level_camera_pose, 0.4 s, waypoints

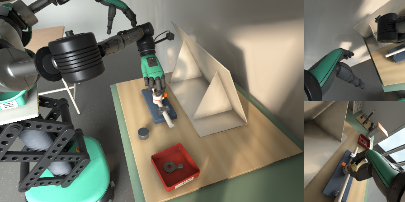R 2 440 553, -1 100 -1, 31 0 -95, 20, tips 15 32 124, 25 65 126, 6 68 126, -10 43 56, -22 42 51. L -139 272 766, 0 100 0, -89 0 -46, 96, tips 15 12 123, 21 -106 124, 4 -106 125, -13 -107 122, -28 -104 102. Camera 533, -3 67 74, 100 5 0
R500610388499600499531500405020t500500500i500500500m500500500r500500500l500500500 L465568441500600500411500454096t500500500i500500500m500500500r500500500l500500500

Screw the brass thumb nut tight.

R500610388499600499581500441027t500496500i500504500m500504500l501499501 L465568442
